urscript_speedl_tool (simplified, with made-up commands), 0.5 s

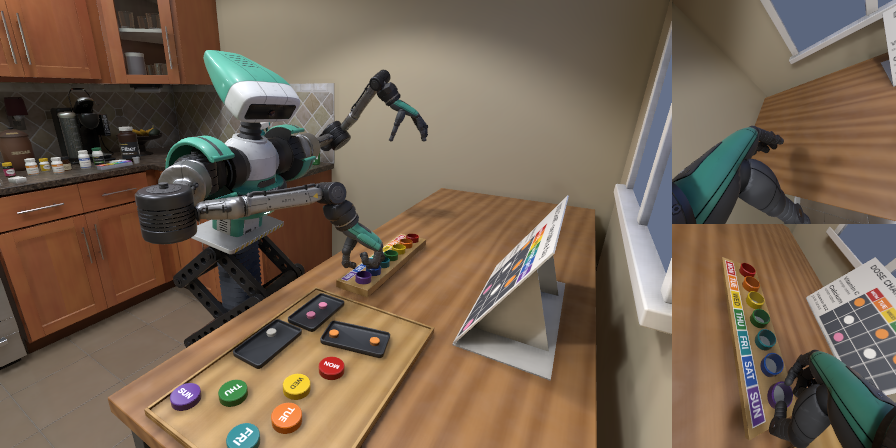R 62 416 811, -12 99 -3, 97 12 19, 13, tips 18 27 107, 17 67 108, 6 44 74, -10 40 66, -21 39 59. L 258 155 1334, 1 100 0, -100 1 1, 96, tips 15 12 123, 21 -106 124, 4 -106 125, -13 -107 122, -28 -104 102. Base. Camera 464, 0 34 94, 100 0 0

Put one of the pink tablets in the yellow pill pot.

right: speedl(in_tool([-0.160, -0.172, 0.041, 0.00, -0.06, -0.39]), a=5)
right: rq_move(221)
right: set_thumb([0.000, 0.000, 0.000])
right: set_index([0.000, 0.000, 0.000])
right: set_middle([0.000, 0.000, 0.000])
right: set_ring([0.000, 0.000, 0.000])
right: set_little([0.000, 0.000, 0.000])
left: speedl(in_tool([0.000, 0.000, 0.000, 0.00, 0.00, 0.00]), a=5)
left: rq_move(0)
left: set_thumb([0.000, 0.000, 0.000])
left: set_index([0.000, 0.000, 0.000])
left: set_middle([0.000, 0.000, 0.000])
left: set_ring([0.000, 0.000, 0.000])
left: set_little([0.000, 0.000, 0.000])
set_base([0.000, 0.000, 0.000])
